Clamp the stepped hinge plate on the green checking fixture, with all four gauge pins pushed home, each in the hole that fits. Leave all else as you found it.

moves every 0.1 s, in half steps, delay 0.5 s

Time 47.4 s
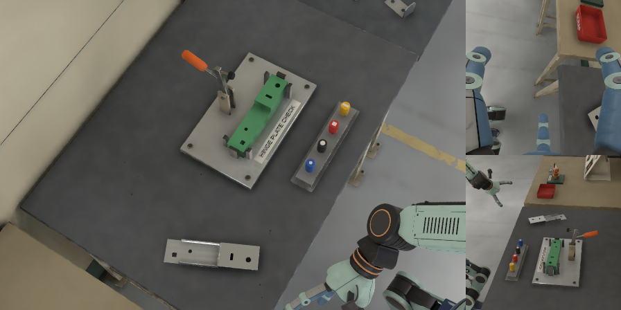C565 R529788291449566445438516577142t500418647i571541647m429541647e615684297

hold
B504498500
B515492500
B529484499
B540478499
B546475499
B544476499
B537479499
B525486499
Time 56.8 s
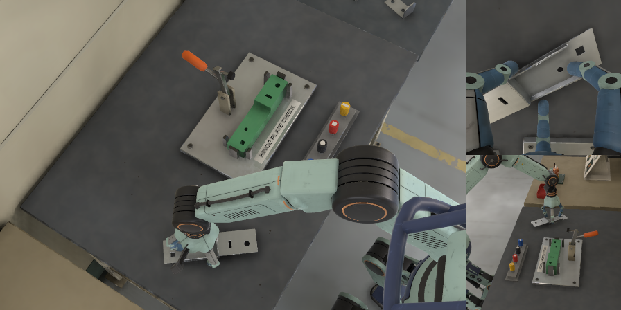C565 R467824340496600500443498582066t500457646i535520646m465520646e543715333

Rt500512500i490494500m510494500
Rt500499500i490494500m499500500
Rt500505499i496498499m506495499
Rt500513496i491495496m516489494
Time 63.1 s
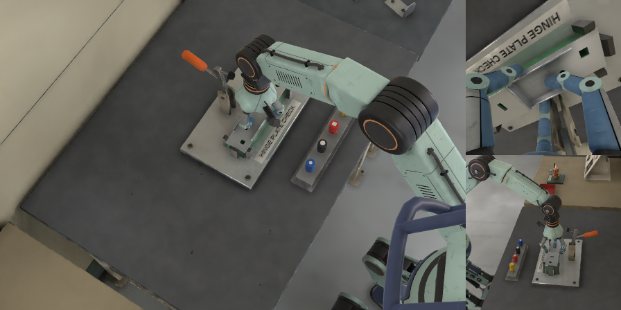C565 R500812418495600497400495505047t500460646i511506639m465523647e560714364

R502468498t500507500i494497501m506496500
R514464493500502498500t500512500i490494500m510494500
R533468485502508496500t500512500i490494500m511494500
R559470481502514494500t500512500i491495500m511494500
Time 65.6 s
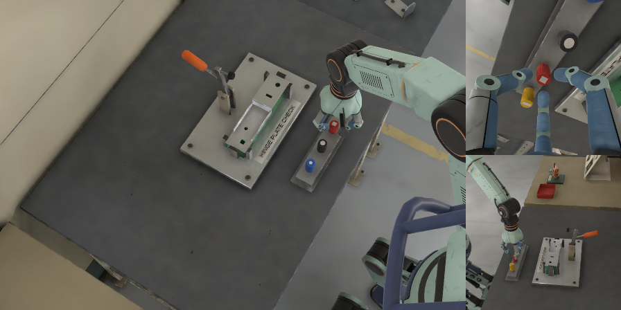C565 R549809412500600500415500552034t500475647i522513647m478513647e583694351

Rt500504500m503499501
Rt500505500i496498500m504498500
Rt500501500i499499499m502499499
Rt500506498i492495496m508495496
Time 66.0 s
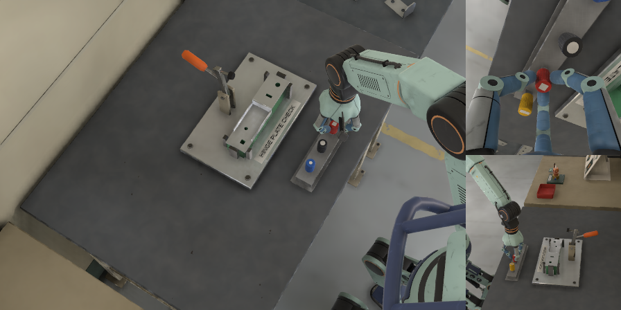C565 R549812411500600500415500552025t500479646i517510645m483510645e583695352

Rt500513494i483490491m517490491
Rt500519490i477487485m523487485
hold
R500500500t500516491i479488487m521488487
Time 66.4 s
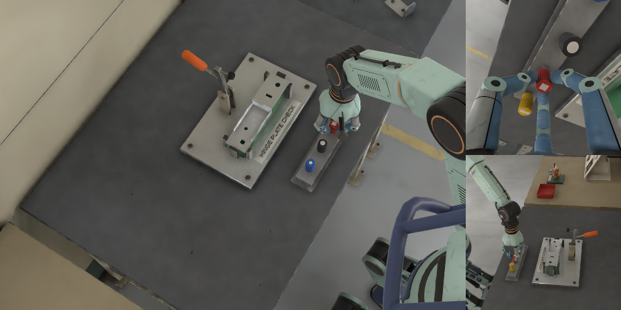C565 R549812411500600500415500552021t500483647i516510647m484509647e583695352

hold
Rm521489487
hold
hold
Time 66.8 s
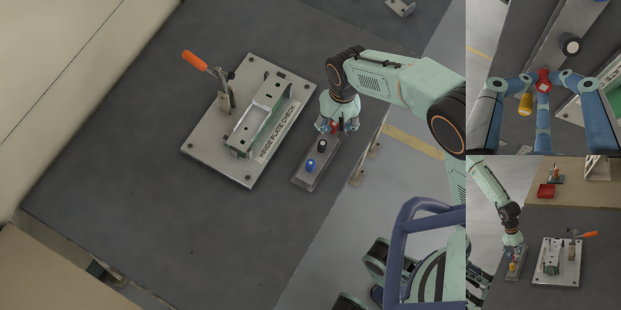C565 R549812411500600500415500552016t500484646i514508646m486508646e583695352

R500482500
R500460500
R496438498
R488426497
R468432495
R442448491
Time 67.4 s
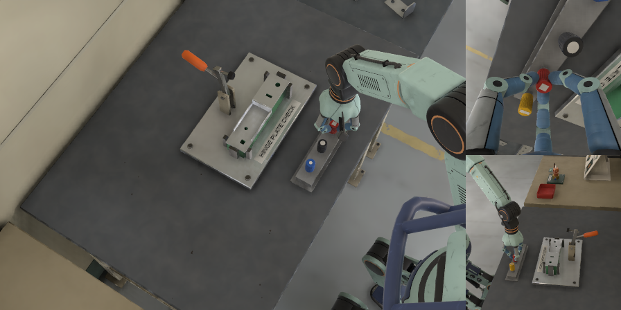C565 R549810411500600500415500552016t500485646i514508646m486508646e583694352

R413472486
R393490483500500500500
R383498481
R381500481
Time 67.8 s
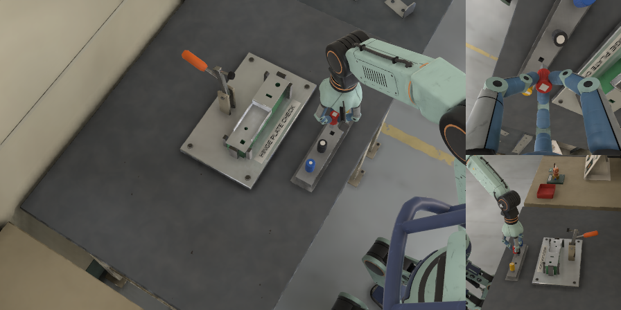C565 R545796411500600500415500552016t500485646i514508646m486508646e586691346

R383502481
R389504481t500517490i479487486m521488486
R405508484
R426514489500502502500
